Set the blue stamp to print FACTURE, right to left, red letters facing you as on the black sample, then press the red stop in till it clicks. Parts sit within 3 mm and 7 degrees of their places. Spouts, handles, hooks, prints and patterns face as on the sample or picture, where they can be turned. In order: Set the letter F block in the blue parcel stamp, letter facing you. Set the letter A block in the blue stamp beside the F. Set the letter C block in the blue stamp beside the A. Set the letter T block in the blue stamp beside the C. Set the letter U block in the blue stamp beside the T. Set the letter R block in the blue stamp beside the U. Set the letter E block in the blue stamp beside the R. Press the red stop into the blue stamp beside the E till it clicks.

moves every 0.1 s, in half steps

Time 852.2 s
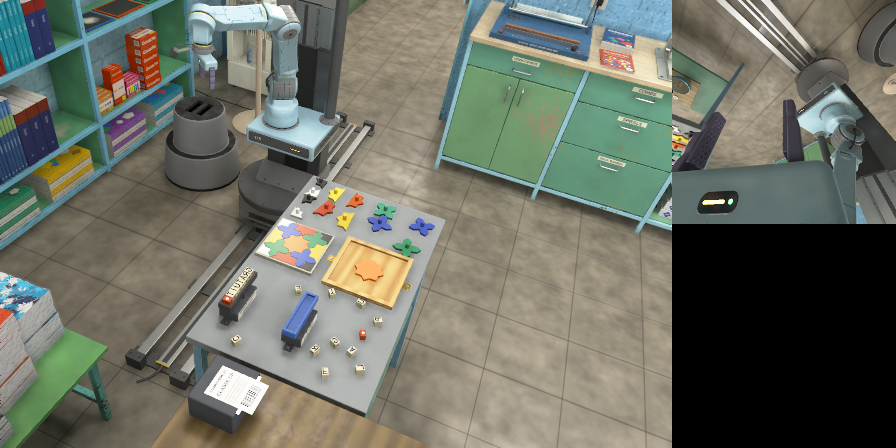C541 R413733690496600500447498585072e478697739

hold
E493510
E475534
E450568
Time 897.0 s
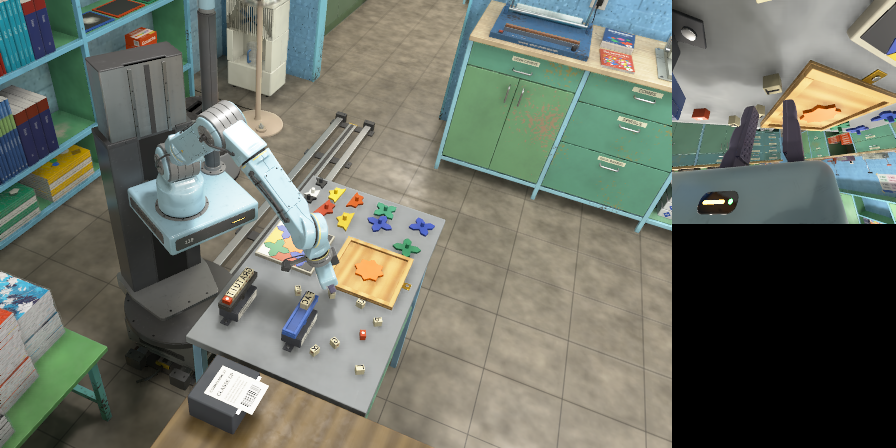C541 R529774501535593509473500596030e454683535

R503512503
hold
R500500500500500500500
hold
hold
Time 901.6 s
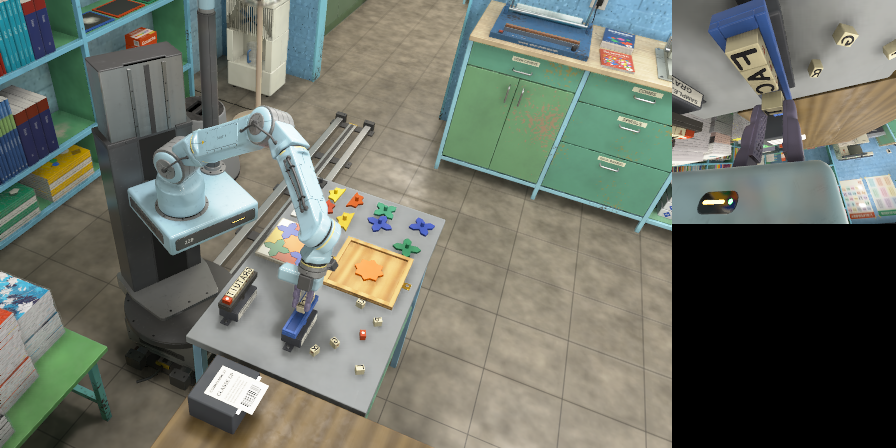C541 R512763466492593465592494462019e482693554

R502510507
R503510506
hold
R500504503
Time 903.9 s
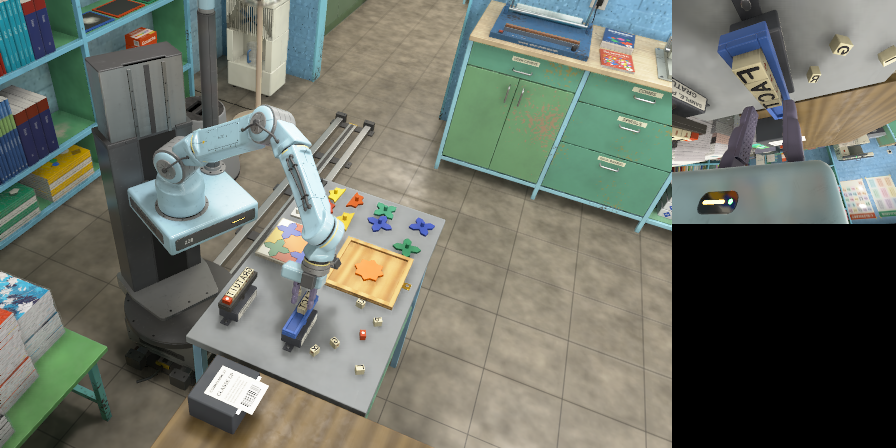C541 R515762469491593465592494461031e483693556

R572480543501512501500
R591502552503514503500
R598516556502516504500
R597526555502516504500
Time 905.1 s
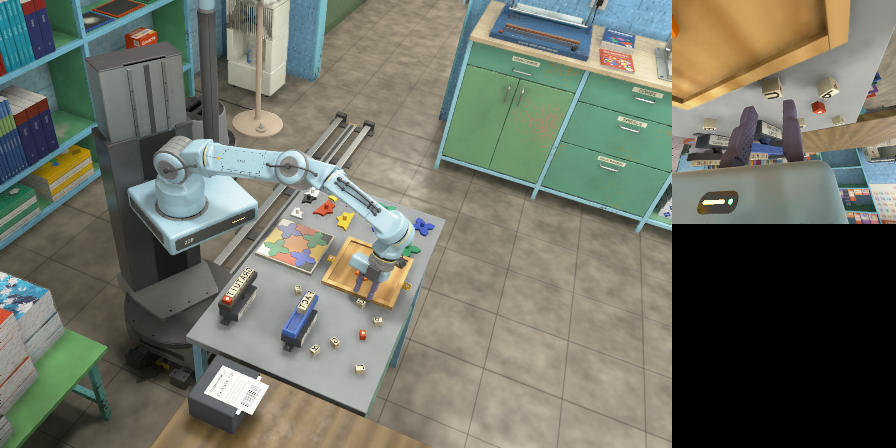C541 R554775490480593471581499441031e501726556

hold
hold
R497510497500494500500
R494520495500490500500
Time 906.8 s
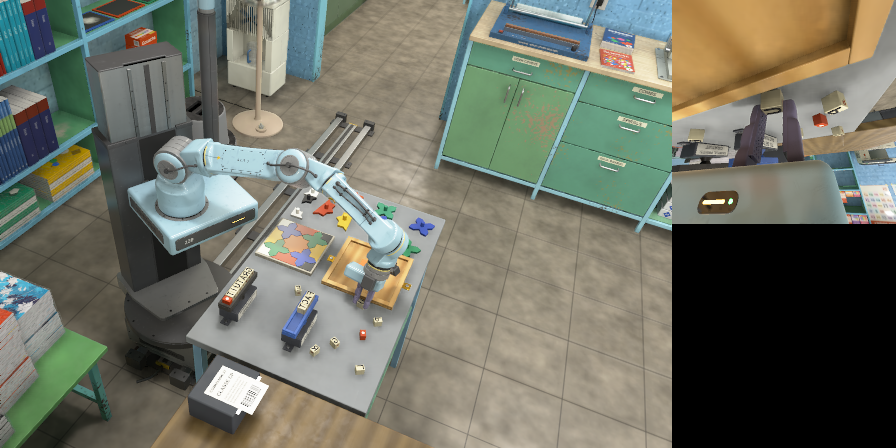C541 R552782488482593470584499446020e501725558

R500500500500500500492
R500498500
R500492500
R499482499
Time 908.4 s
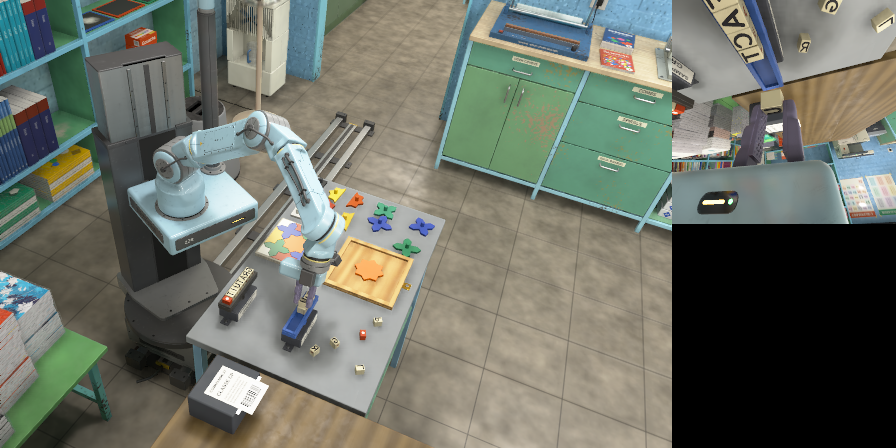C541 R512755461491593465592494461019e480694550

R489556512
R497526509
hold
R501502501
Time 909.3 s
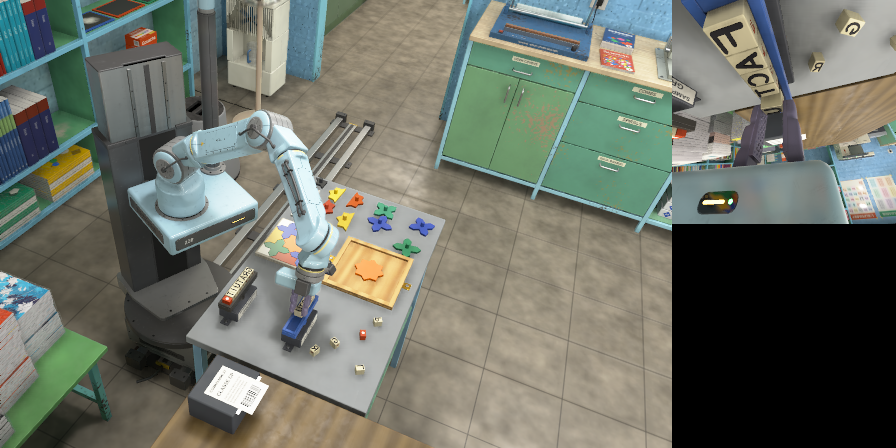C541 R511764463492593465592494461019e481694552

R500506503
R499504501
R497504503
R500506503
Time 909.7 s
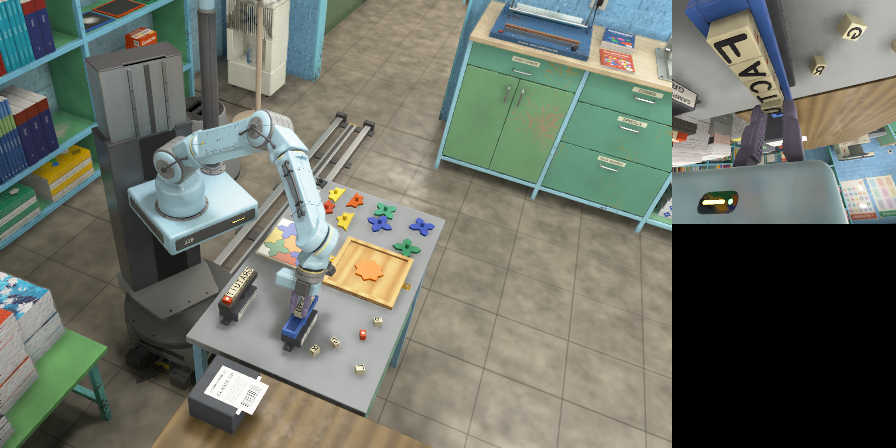C541 R511765463492593465592493461019e482694552

R502510504
hold
hold
hold
R499502501500500500511
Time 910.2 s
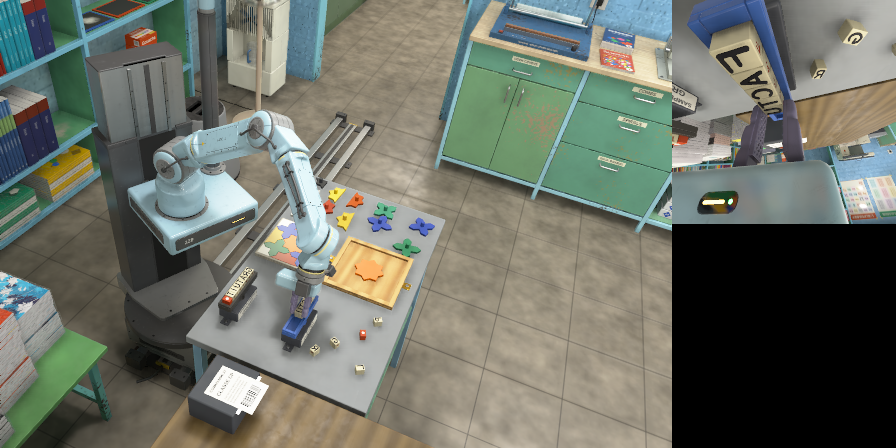C541 R511766464492593465592494461019e482695552

hold
hold
hold
R499500501
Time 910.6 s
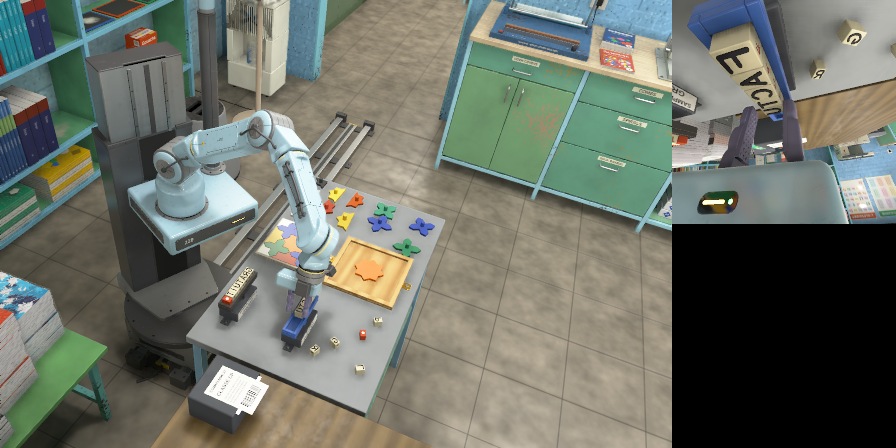C541 R511766464492593464592493461031e482694552

R500494500
R501486499500504500500
R505476491503522491500
R511472483505544483500
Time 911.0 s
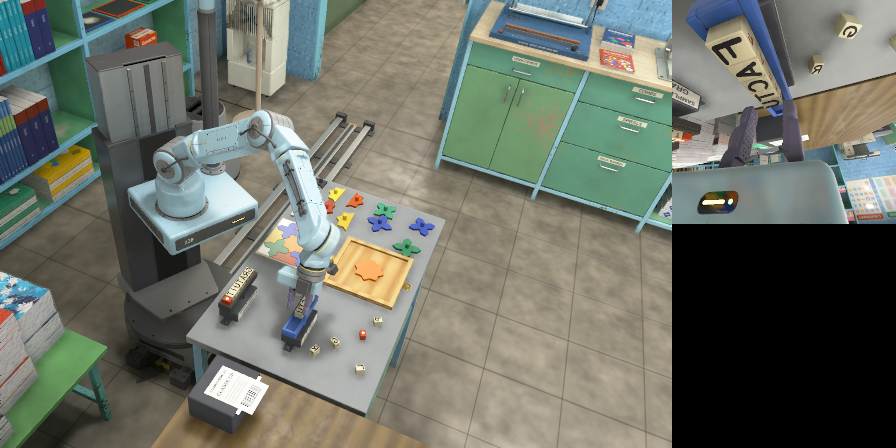C541 R512763463492594466589491455031e482695552

R510480474506570476500
R513494471506586473500
R513502471506592473500
R510506471508596474500
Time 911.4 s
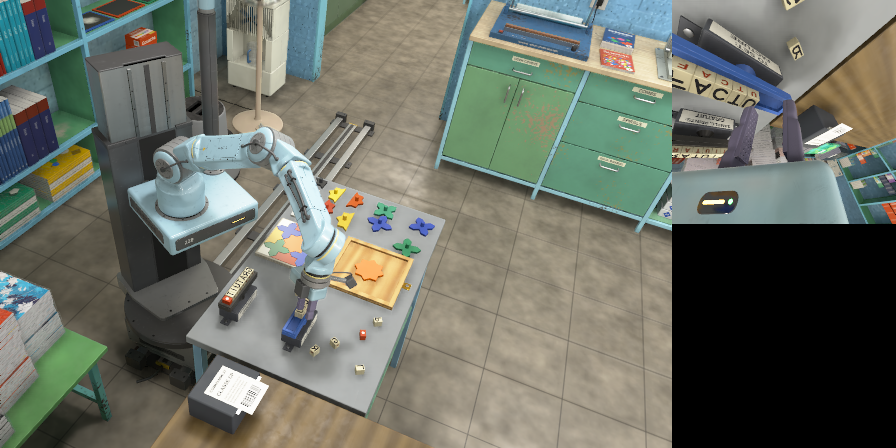C541 R514761457492597476544481412031e484704543

R510512474509596476500
R509518476509596478500
R509524476508596483500
R509532478508594486500
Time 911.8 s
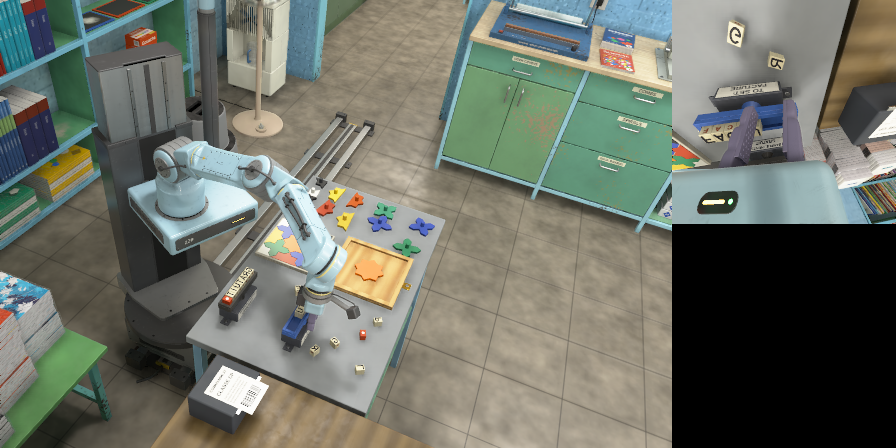C541 R516763453494599486479486403031e481719530

R508548483507576490500
R505558486505556494500
R504546490504530496500
R500522494501508499500
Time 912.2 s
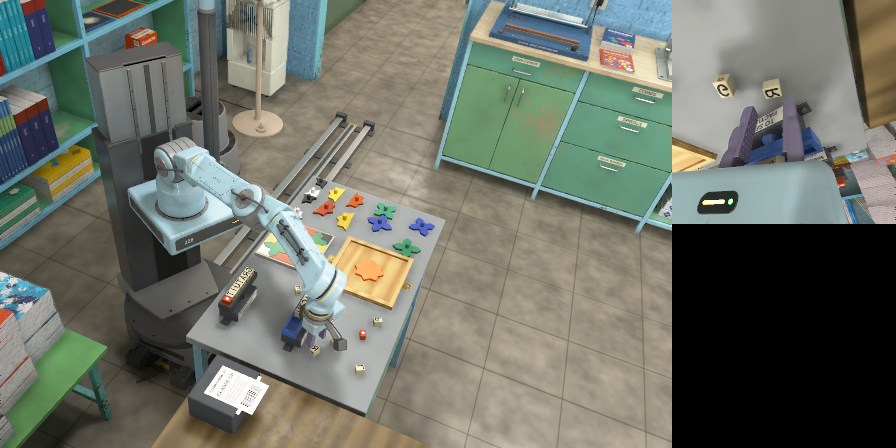C541 R518775449496600495432493427031e476732520

hold
hold
hold
hold
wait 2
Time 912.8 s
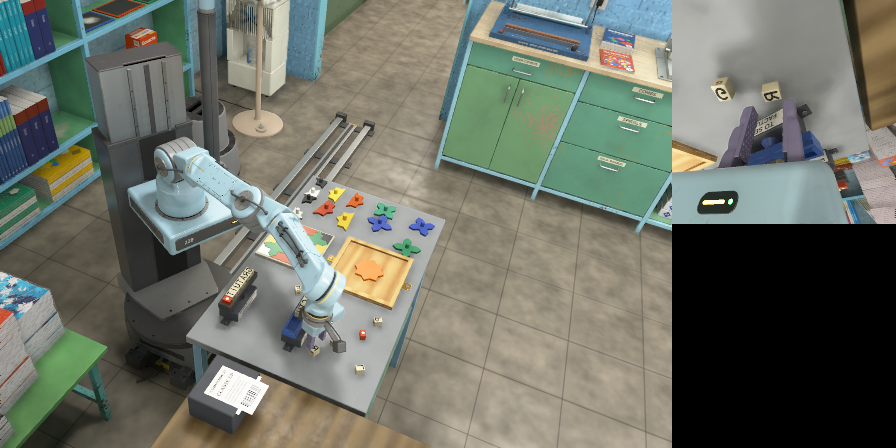C541 R518775449496600495432493427031e476733520

R500510500
R500520500
R501526501
R500524500
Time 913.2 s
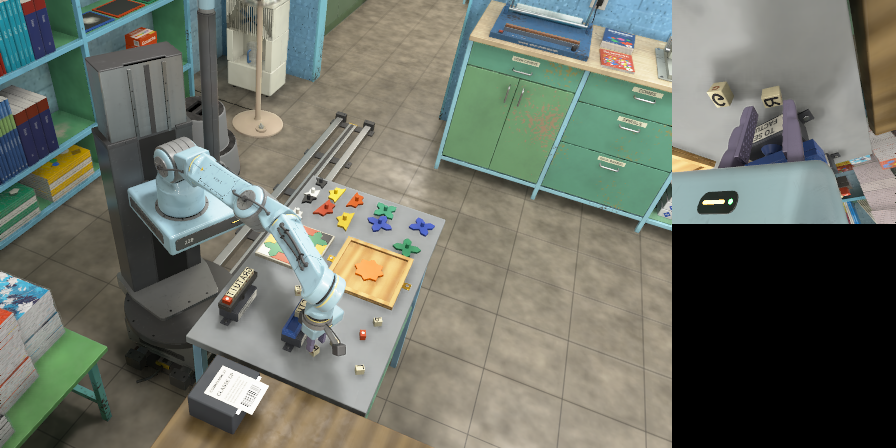C541 R518778449496600495432494427031e478733521

R500520500
R500514500
hold
R500502500
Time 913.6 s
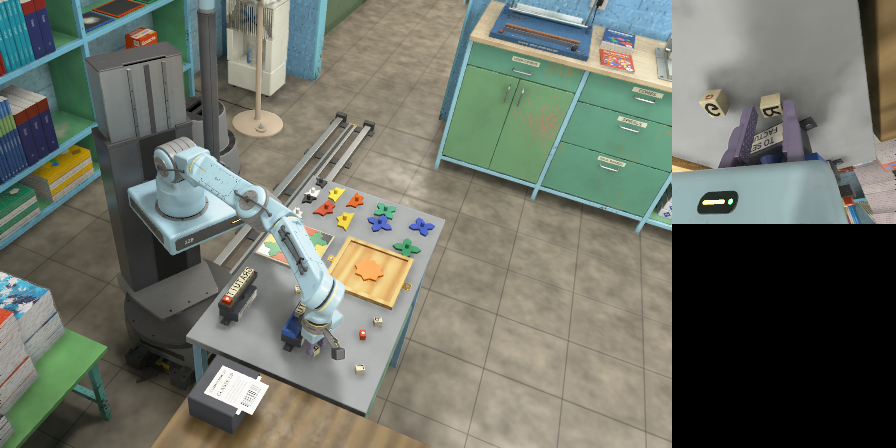C541 R518782449496600495432493427031e479734522

hold
hold
R500500500500500500484
hold
hold
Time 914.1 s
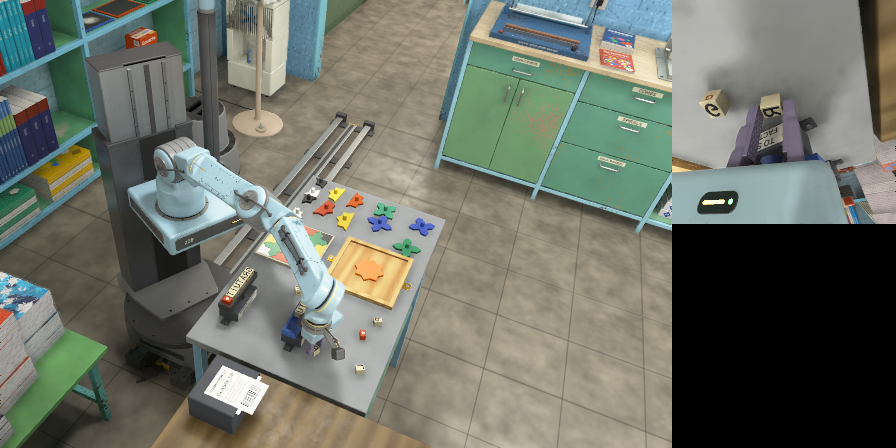C541 R518782449496600495432493427021e479734522

hold
hold
hold
R500496500500500500490
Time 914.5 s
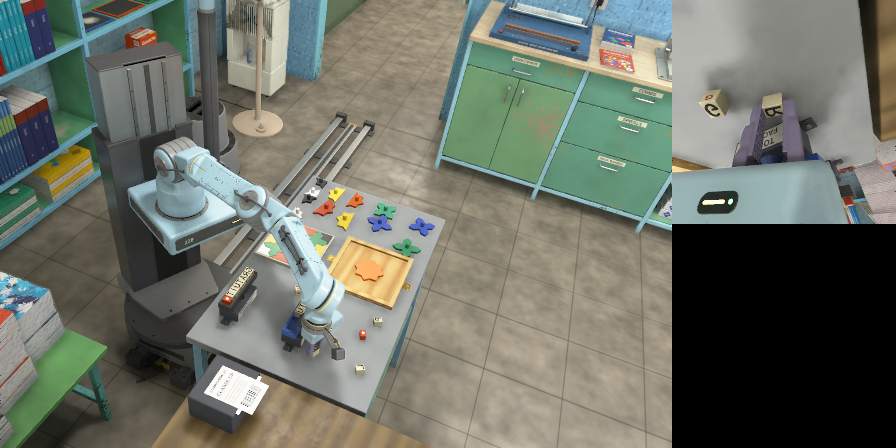C541 R518782449496600495432493427020e479734522

R500490500
R499470501500492500500
R496438502499478499500
R492424506500454497500
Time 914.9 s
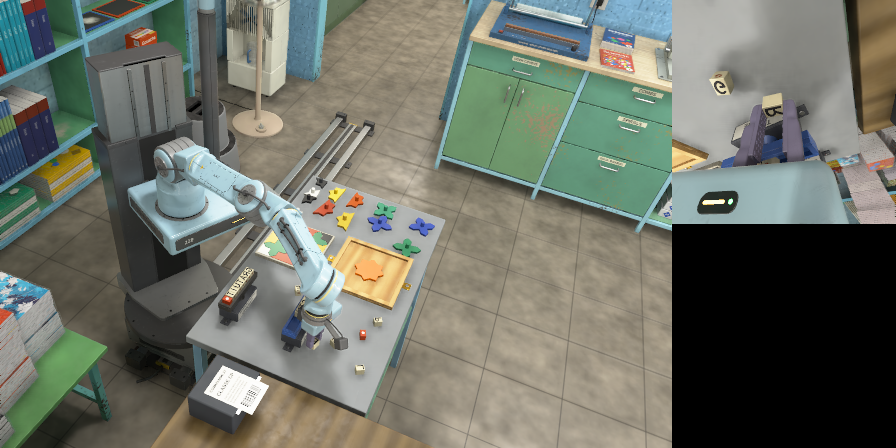C541 R517772449498600494442493419020e478729522

R489434509500428497500
R488452510499412499500
R486464512499404499500
R486472515499400499500
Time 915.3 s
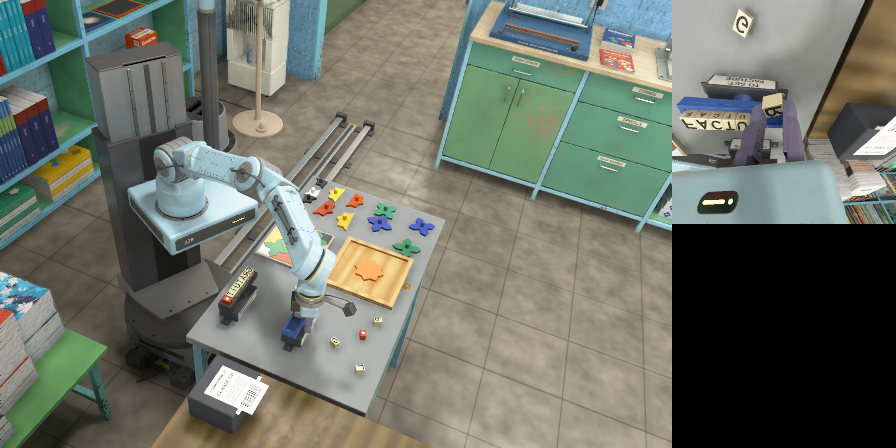C541 R514762451504600493506492400020e477715528

R488480516496400499500e491446524
R488484519494400500500e489450523
R487490520494400500500
R484500523496406502500
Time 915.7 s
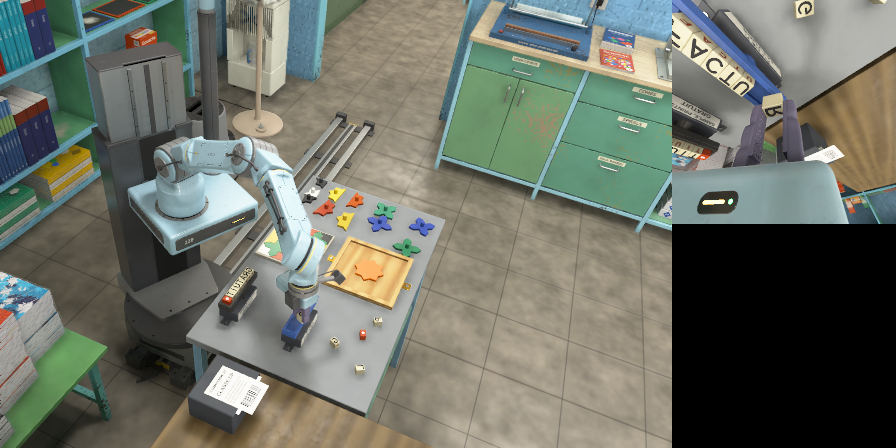C541 R511759456510599493573488432020e474703533

R484512526496420502500
R488518522497442500500
R493514513500472500500
R499510504
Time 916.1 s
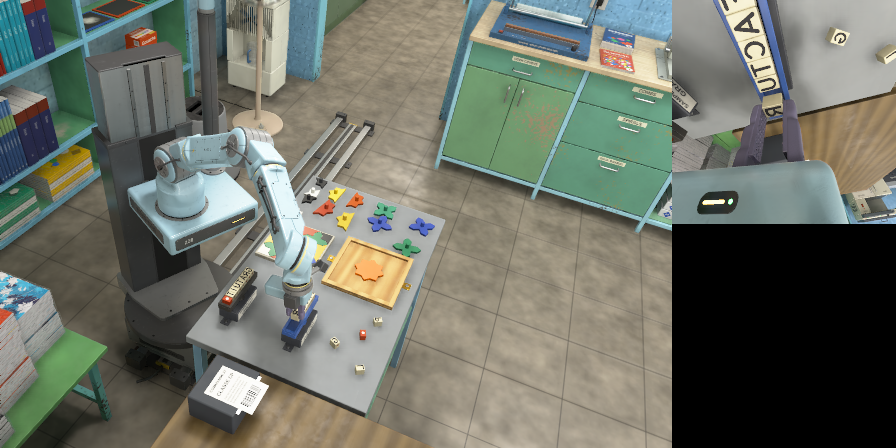C541 R509763460511599496592488462020e471697535

hold
hold
hold
R502504504499502499500
R504508507497504497500
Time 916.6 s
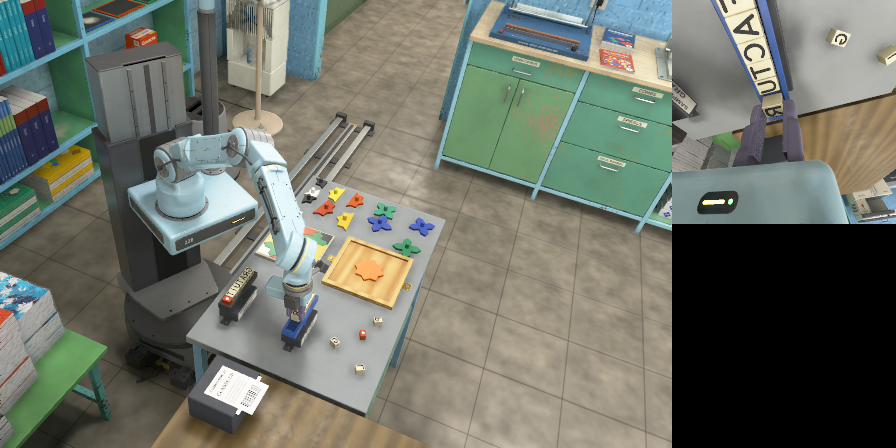C541 R510763460512599495591487461020e471697535

R503508506
R501506501
R499504501
R497504503
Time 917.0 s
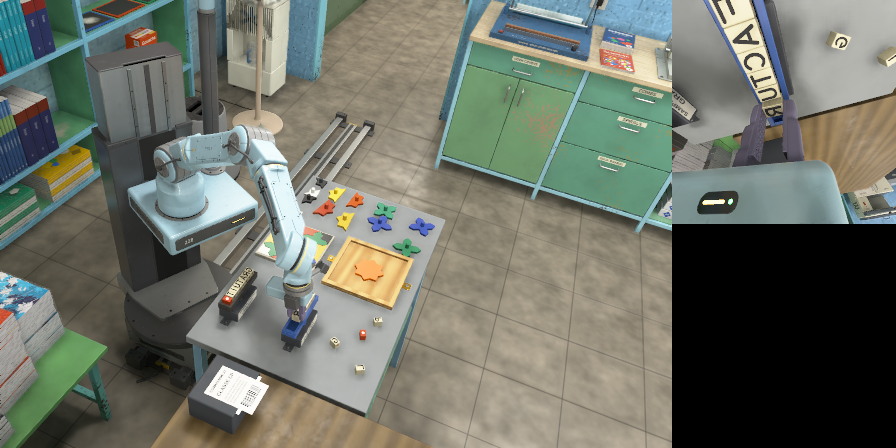C541 R510765461512599494591486460020e471696536

R500506503
R502510504
hold
R500502500
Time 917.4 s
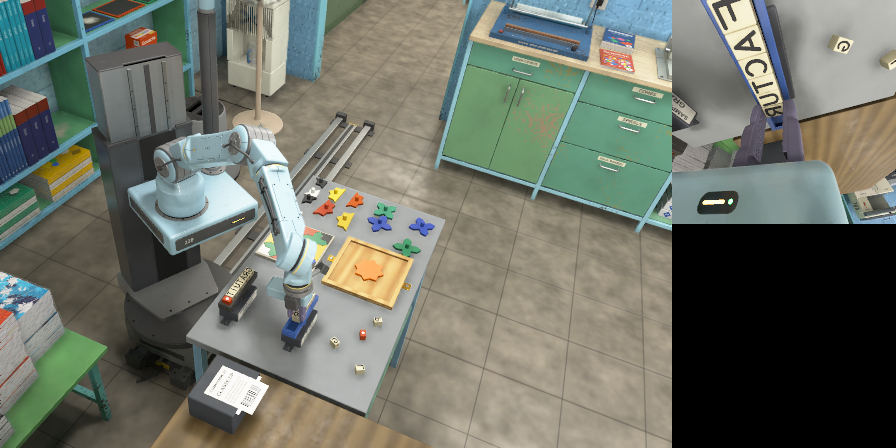C541 R510766461512599494591486460020e472696537

hold
hold
R500502500499500501510
hold
hold
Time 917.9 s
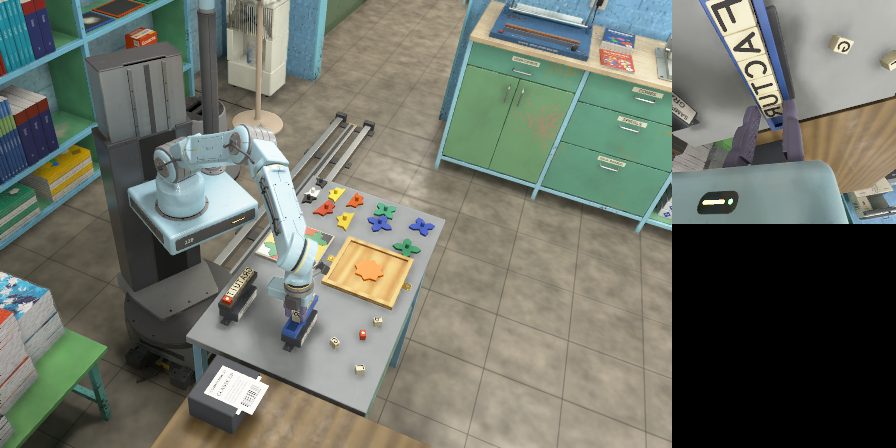C541 R510766461512599494591487460030e472696537

hold
R499496499
R499488499
R499480513503510497500
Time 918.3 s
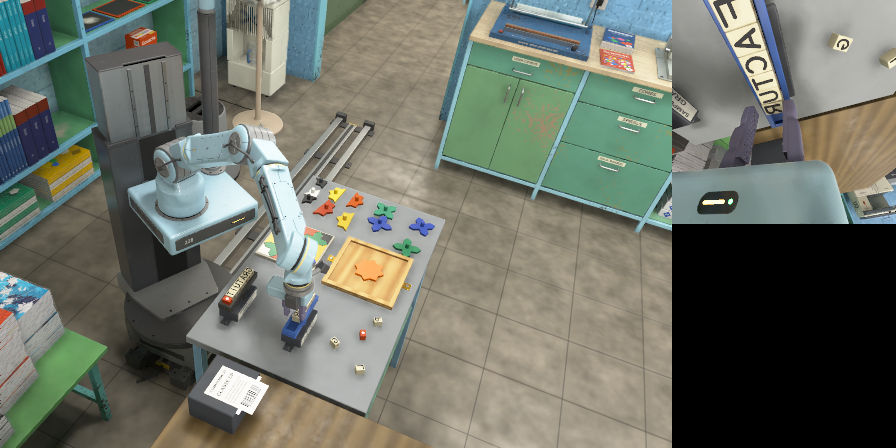C541 R510765461512599494590487459030e472696537

R496472537507526493500
R489478564514548488500
R484498584519568485500
R483518594525578485500
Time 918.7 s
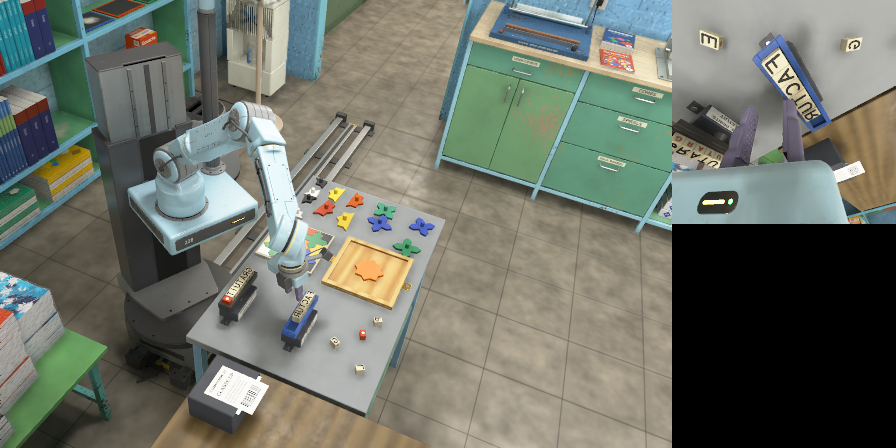C541 R508762477520598499565486425030e470686547

R485530598529578486500e503464561
R490544587527568489500
R498556572521550492500
R501552545513530495500
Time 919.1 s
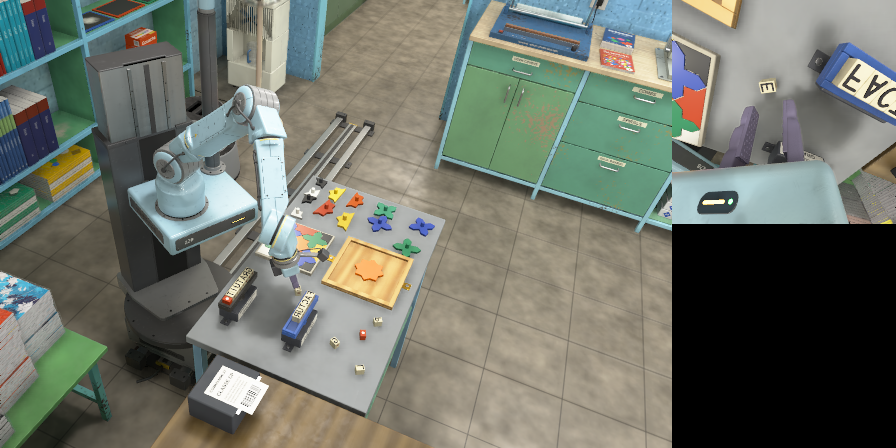C541 R506773494529596505524498403030e472681557

R503532520507512498500
R503512506503502500500
hold
hold
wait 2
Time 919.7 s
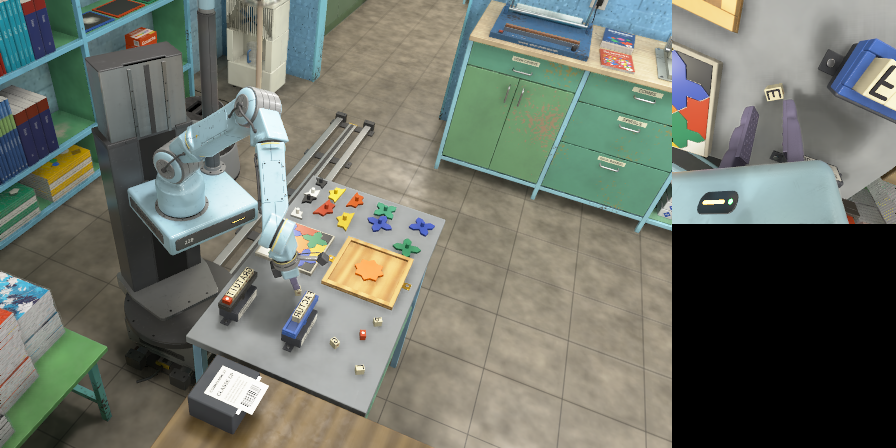C541 R506775495529595506521500402030e473682558

R503510500500502500500
R504520498500504500500
R506526500
R506524503
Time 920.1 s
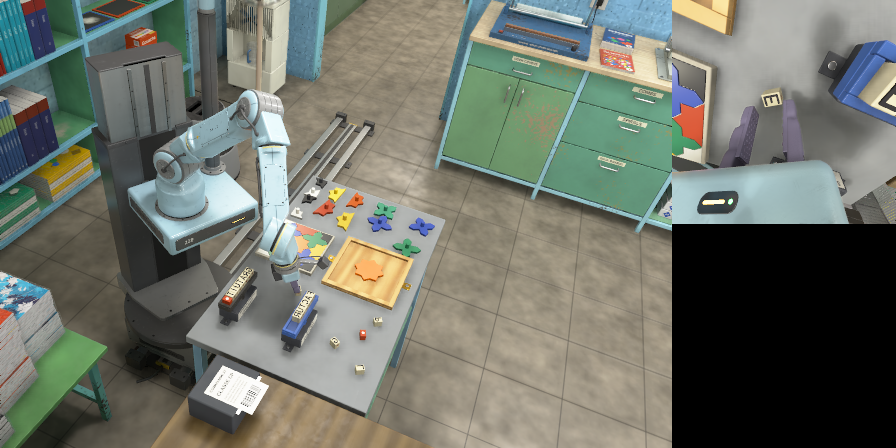C541 R507779495529595506520500402030e474684557

R506520503
R504514501
R501508501
hold
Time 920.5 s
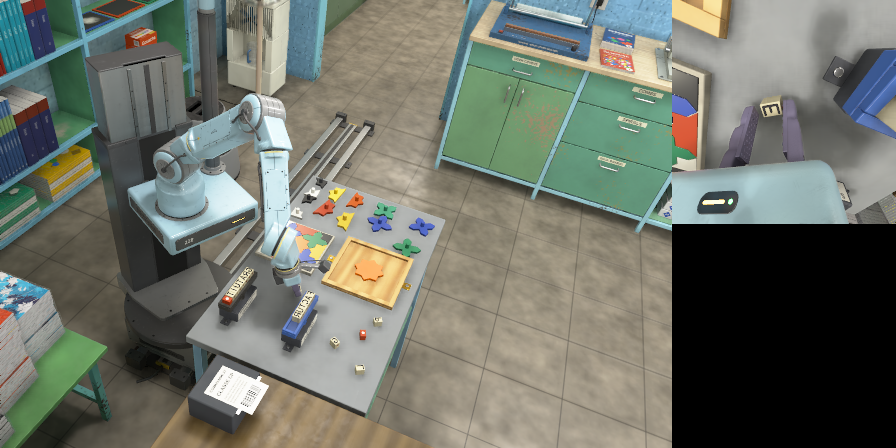C541 R508782496529595506520500402030e476685556

hold
hold
R500498500500500500485
hold
hold
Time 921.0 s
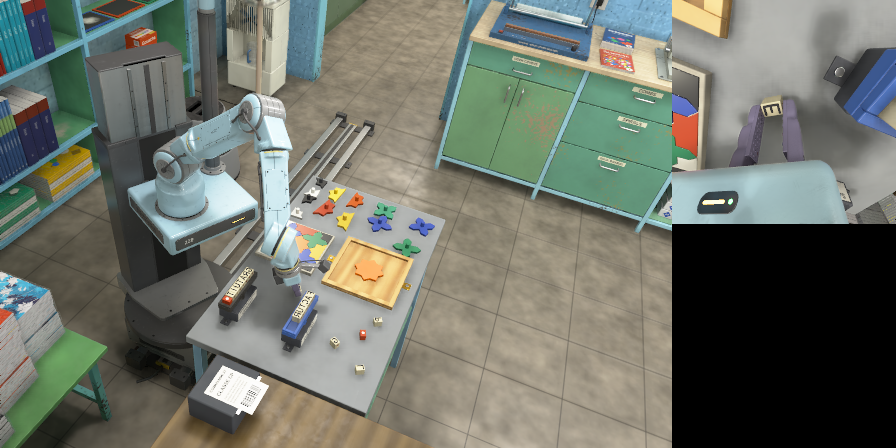C541 R508782496529595506520500402020e476685556

hold
hold
R500500500500500500492
R500498500
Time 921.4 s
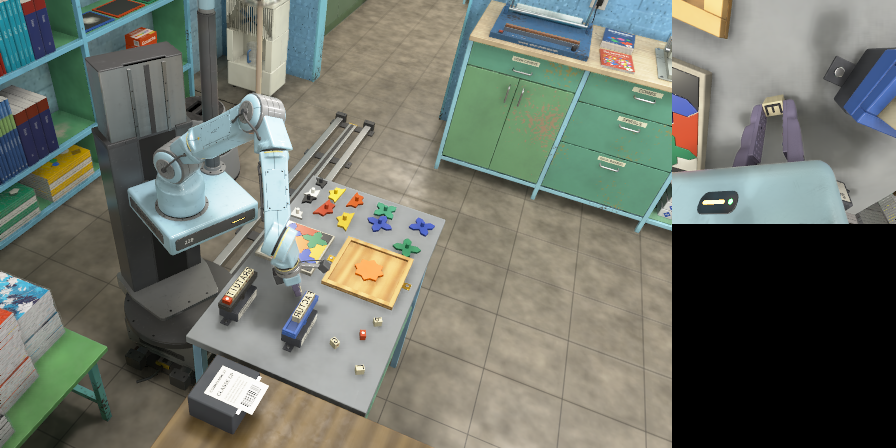C541 R508782496529595506520500402020e476685556

R500492500
R500468494500498500500
R497434483500494500500
R495412465499482501500
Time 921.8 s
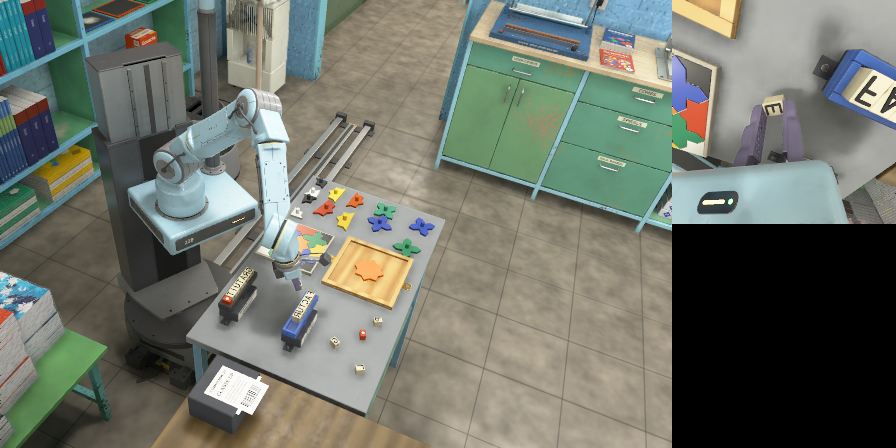C541 R508772493529596506524499403020e473683557

R491404445496468502500
R489412430496456502500
R488420420497448500500
R492436418499446501500
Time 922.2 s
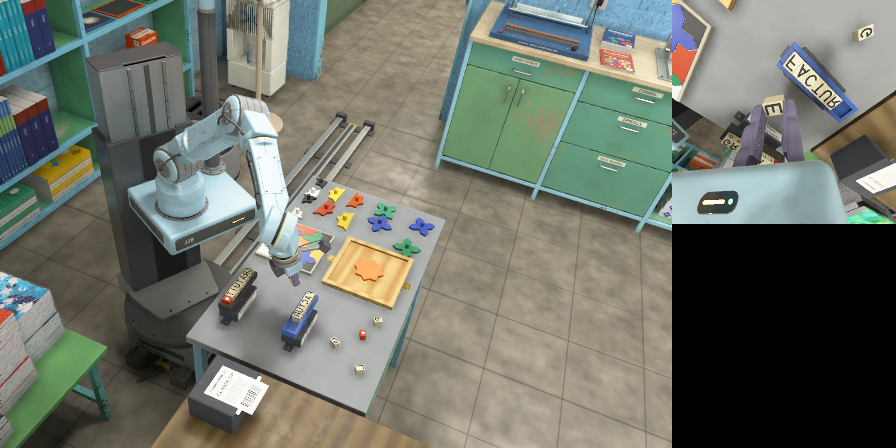C541 R505753478524596513555497417020e466683547

R493454428499450499500
R496468434500454497500
R497482439500458497500
R500506450500462497500
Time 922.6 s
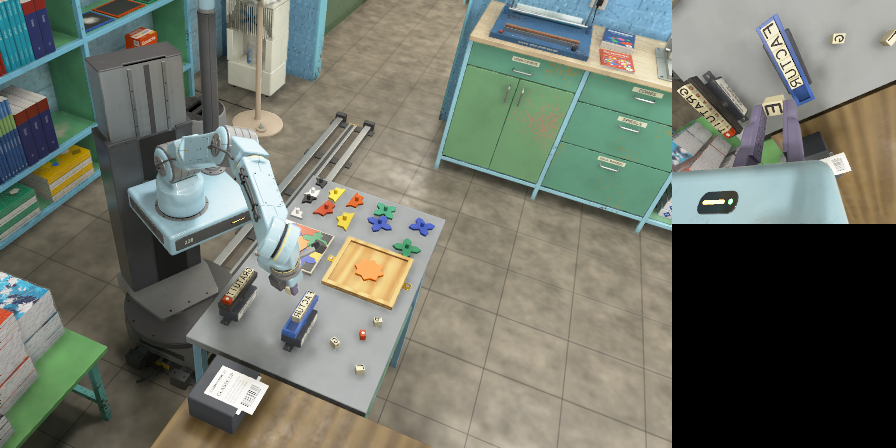C541 R504746464520596520580496440020e462694530

R506522459500466497500
R509528462501470496500
R509536467501472496500
R512558481500480497500
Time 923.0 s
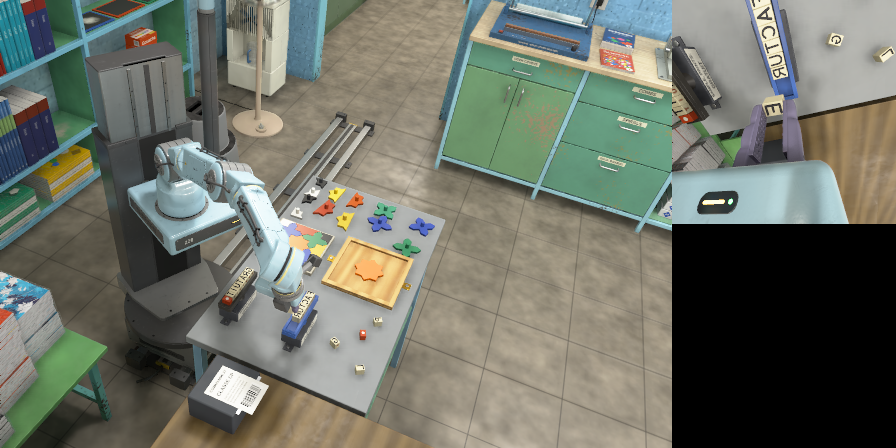C541 R506754456517596524591494459020e461711517

R517574497
R513552504500498500500
R506524503
hold
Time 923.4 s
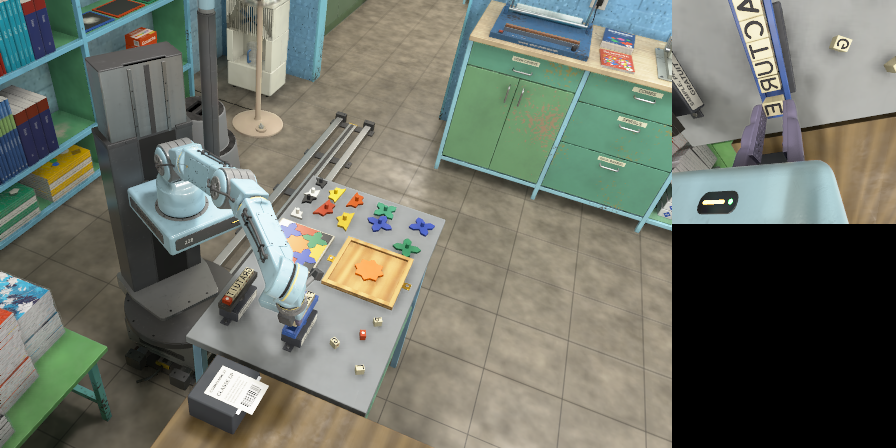C541 R508763456517595525592494461020e463715517

hold
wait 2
R502504504
R503508508
R504508507
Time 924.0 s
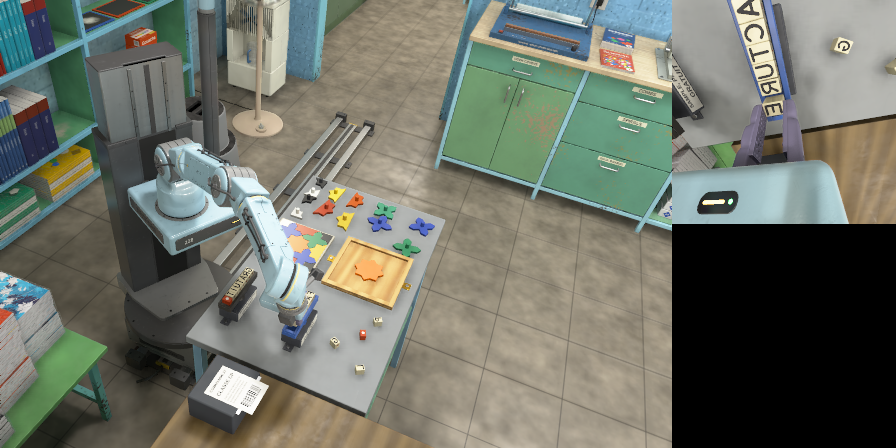C541 R508764457517596525592494461020e464714518

R501506501
R499506501
R497504503
R500506503
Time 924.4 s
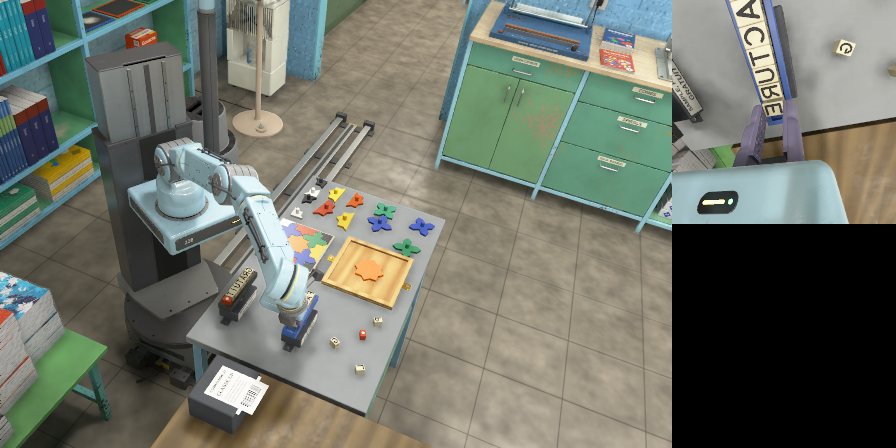C541 R508765458517595525592494461019e464713518

R503508503
R501506501
R500504500
hold
R500504500
R500500500
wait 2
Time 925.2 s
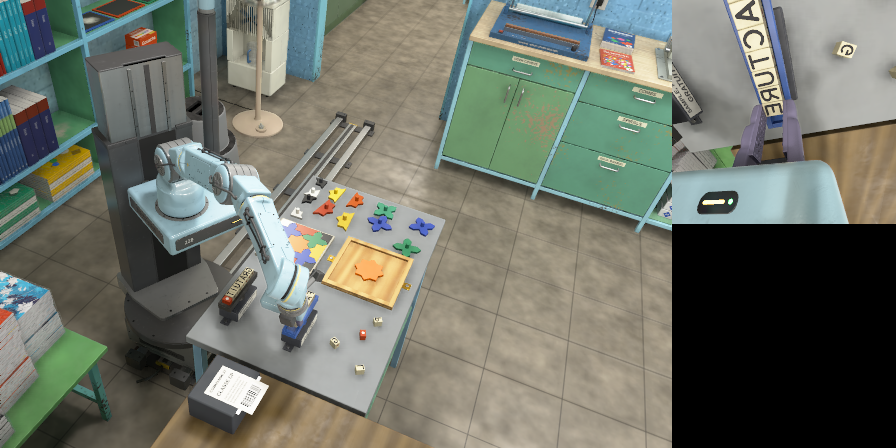C541 R509766458516596525592494461020e464713518

hold
R500500500500500500511
hold
hold
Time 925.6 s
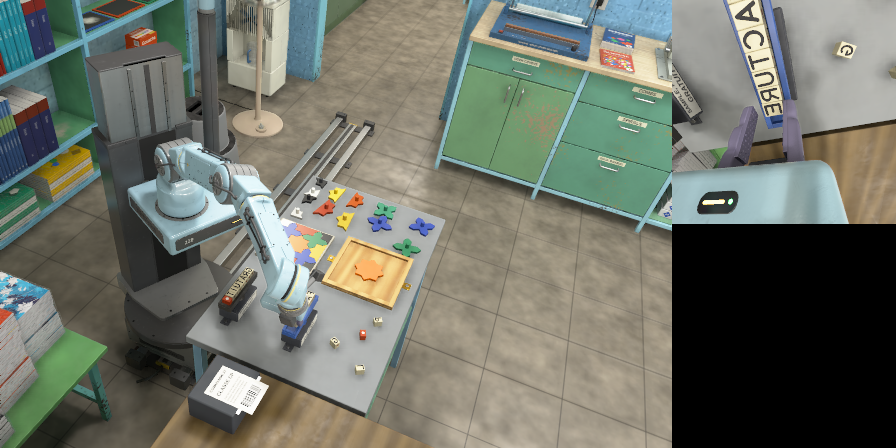C541 R509766458516596525592494461031e464713518

hold
hold
R500496500
R501490499
R516474501499510499500
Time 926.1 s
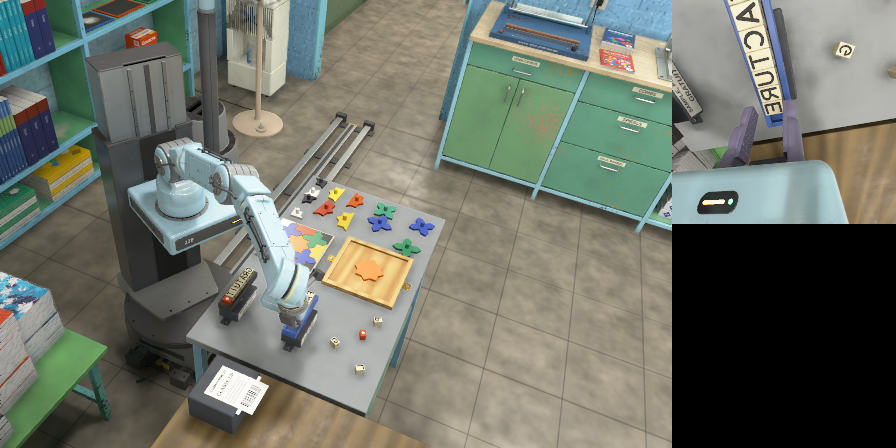C541 R509765458517596525592494461031e464713518

R534462502499526499500
R555470505500546497500
R571492506501566493500
R582510509504576490500
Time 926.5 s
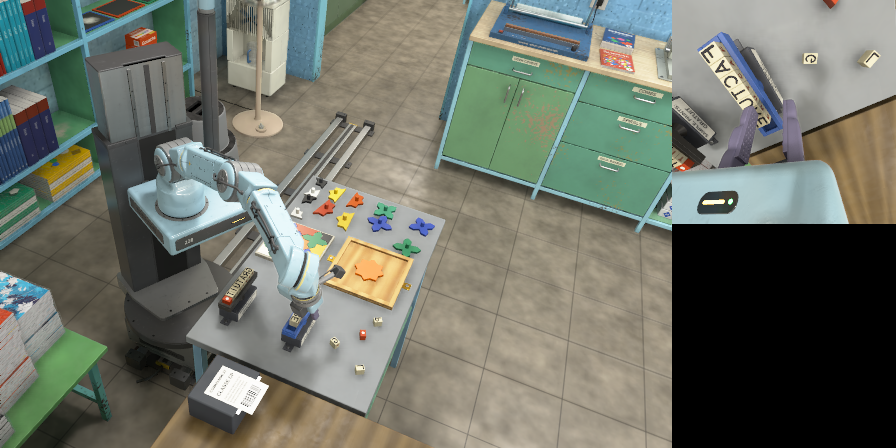C541 R520760459526595518574492433031e468712522

R584520507507580490500
R584534507511578488500e545510531
R587540510515574487500
R580548509514560488500
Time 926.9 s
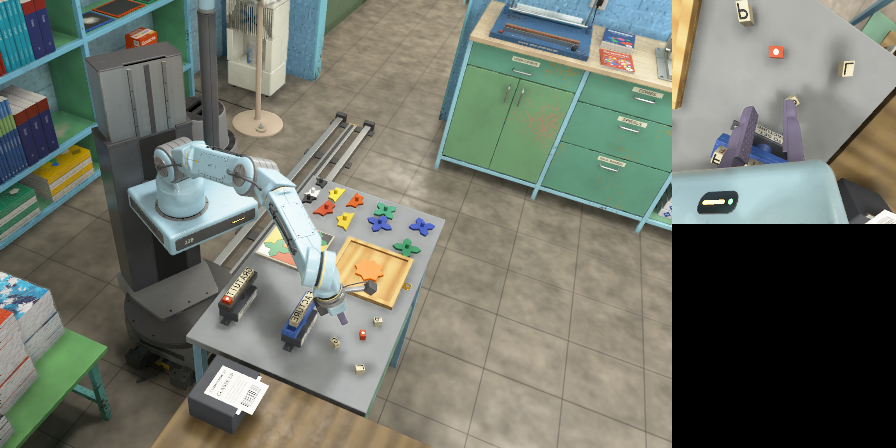C541 R539766461541591506523496403031e477714528

R565556506510540490500
R543544504505522494500
R520524502
R506510500
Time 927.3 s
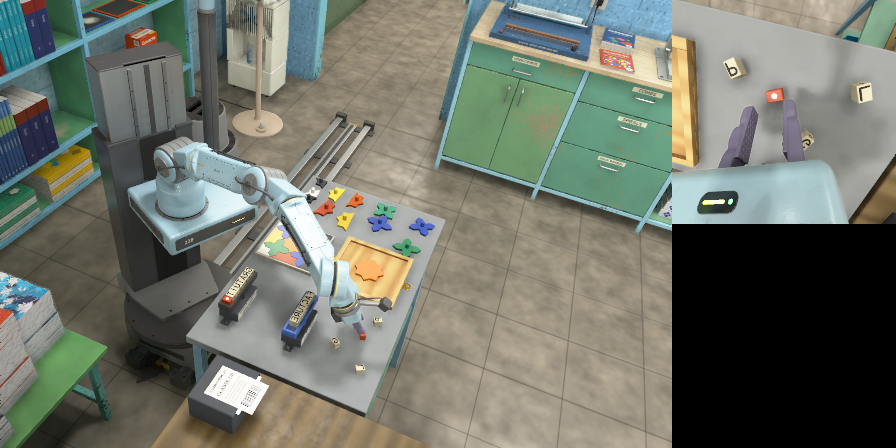C541 R549774462546589502503500400031e481721529

R501504499499500499500
hold
hold
R504508501
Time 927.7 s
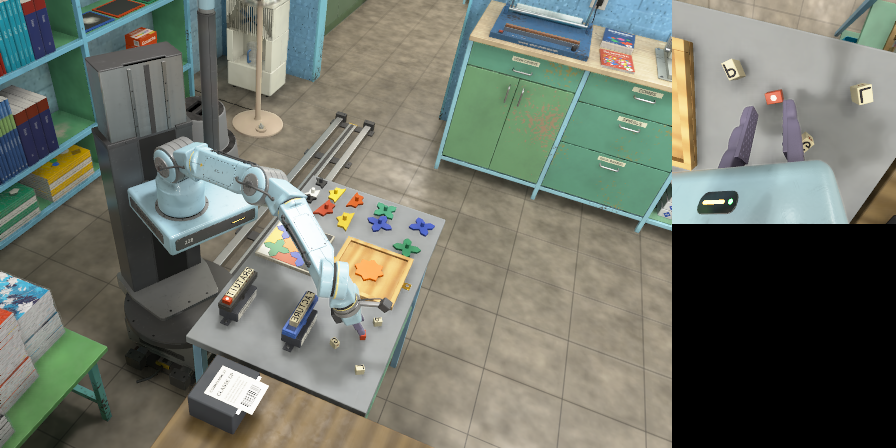C541 R549775462546589501503500400031e481721529

R509518503
R513526504
R511526502
R510520501
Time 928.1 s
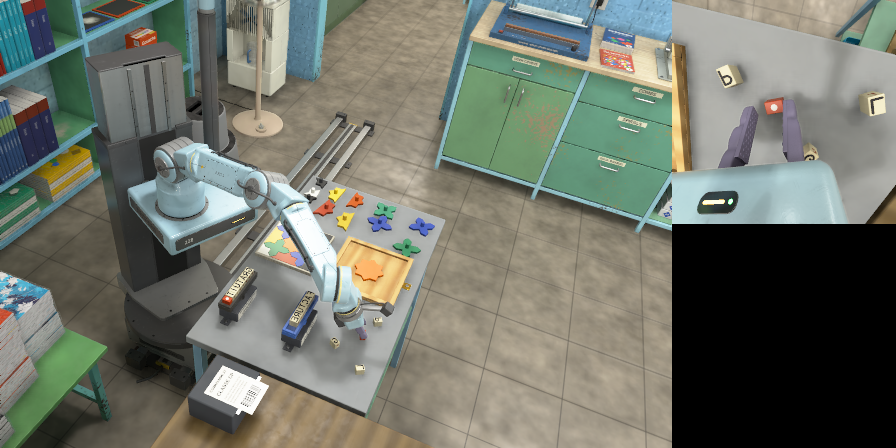C541 R551780462546589501503500400031e483724529

R507514501
hold
hold
hold
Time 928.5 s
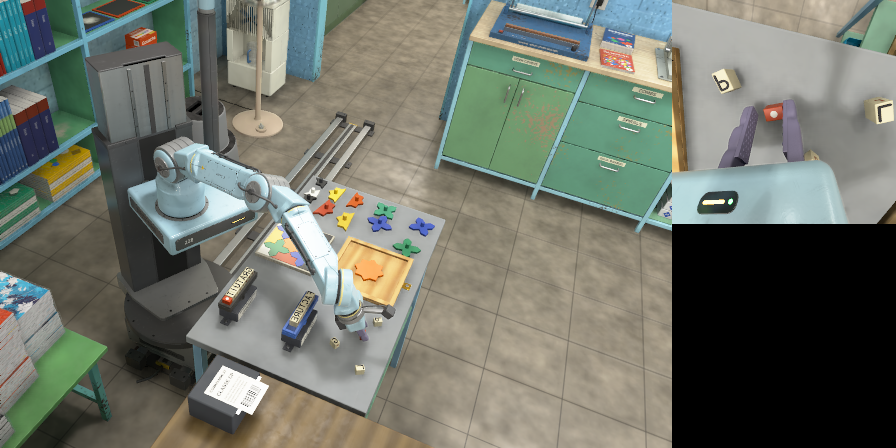C541 R552782462546589501503499400031e483726529

R500500500500500500469
hold
hold
hold
